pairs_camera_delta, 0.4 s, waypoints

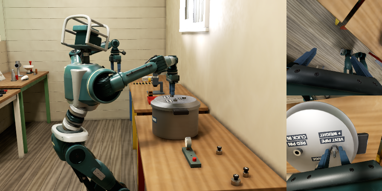R 186 -18 1919, 1 98 21, -20 -20 96, 29. L -209 -185 2253, 1 98 20, 49 17 -86, 110. Base. Camera 629, -1 -98 -20

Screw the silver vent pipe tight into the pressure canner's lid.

R: position x=+0 y=+0 z=+0 rotation rx=-0.5 ry=-49.4 rz=-10.3 | L: position x=+0 y=+0 z=+0 | base forward=+0 left=+0 turn_left=+0.0
